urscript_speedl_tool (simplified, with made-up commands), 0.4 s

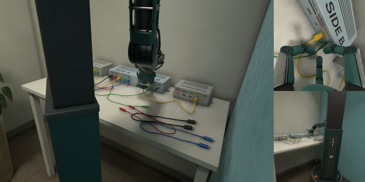R 101 403 920, 29 80 52, 95 -30 -7, 25, tips 0 -22 137, 18 10 138, -16 9 137. Base. Camera 454, 2 43 90, 100 -5 0

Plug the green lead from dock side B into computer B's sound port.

speedl(in_tool([-0.082, -0.008, -0.117, -0.23, -0.34, 0.53]), a=5)
rq_move(217)
set_thumb([0.000, 0.007, -0.002])
set_index([-0.004, -0.003, -0.002])
set_middle([0.000, 0.000, 0.000])
set_base([0.000, 0.000, 0.000])
